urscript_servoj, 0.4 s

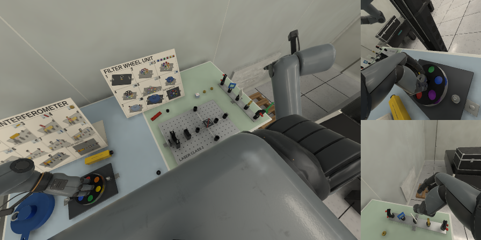R joints -24 28 45 134 17 -83 86, 336 -624 319, 64 -5 -77, -9 -100 -1, 19, tips 17 22 123, 26 71 125, 6 44 75, -13 40 66. L joints 57 96 -96 118 125 -56 -116, 306 343 62, 1 0 -100, 57 82 1, 21, tips 17 -28 123, 25 -65 124, 6 -66 124, -13 -40 64. Torso joints 793. Base. Head -28 60. Camera 109 -31 671, 44 -23 -87, -47 -88 0
servoj([-0.4170, 0.4867, 0.7780, 2.3474, 0.2921, -1.4549, 1.5059]) # right
rq_move(204) # right
set_thumb([0.017, 0.022, 0.123]) # right
set_index([0.026, 0.071, 0.125]) # right
set_middle([0.006, 0.044, 0.075]) # right
set_ring([-0.013, 0.040, 0.066]) # right
servoj([0.9926, 1.6708, -1.6753, 2.0632, 2.1827, -0.9735, -2.0237]) # left
rq_move(200) # left
set_thumb([0.017, -0.028, 0.123]) # left
set_index([0.025, -0.065, 0.124]) # left
set_middle([0.006, -0.066, 0.124]) # left
set_ring([-0.013, -0.040, 0.064]) # left
set_torso([0.793])
set_base([0.000, 0.000, 0.0000])
set_head([-0.4931, 1.0532])

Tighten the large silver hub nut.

servoj([-0.4171, 0.4864, 0.7794, 2.3454, 0.2937, -1.4532, 1.5046]) # right
set_index([0.025, 0.071, 0.125]) # right
servoj([1.0186, 1.5627, -1.6603, 2.0786, 1.9778, -1.1983, -2.2019]) # left
rq_move(242) # left
set_thumb([0.018, -0.048, 0.117]) # left
set_index([0.024, -0.055, 0.122]) # left
set_middle([0.006, -0.056, 0.120]) # left
set_ring([-0.013, -0.040, 0.060]) # left
set_base([0.000, 0.000, 0.0001])
